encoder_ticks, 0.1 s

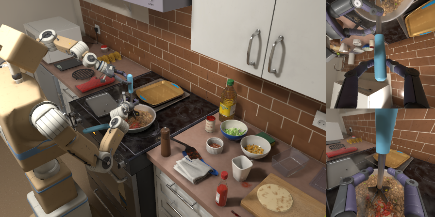R joints 23 9 -24 101 -28 -34 119, 543 -29 1092, 74 62 -25, 64 -77 0, 32, tips 0 -25 146, 0 24 147. L joints 112 14 -104 95 -40 -19 43, 548 -23 1214, 65 -51 -57, 61 79 0, 22, tips 0 19 145, 0 -20 146. Torso joints 611. Base. Camera -212 -1190 1946, 54 63 -56, 75 -66 -3
2306,2147,1776,3196,1729,1662,3399,32,0,-25,146,0,24,147,3319,2206,866,3128,1598,1829,2532,22,0,19,145,0,-20,146,611,0,0,2048

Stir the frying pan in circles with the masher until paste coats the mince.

2306,2147,1776,3196,1729,1662,3399,32,0,-25,146,0,24,147,3319,2206,866,3128,1598,1829,2533,7,0,-12,128,0,23,121,611,0,0,2048
